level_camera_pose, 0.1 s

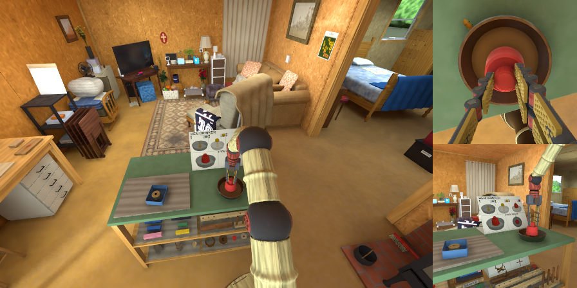R 99 898 738, 0 100 -1, 99 0 -16, 32. Camera 1010, 0 63 78, 100 0 0
R525724435500600499599500484032

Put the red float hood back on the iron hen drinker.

R525725434500600500590500456000
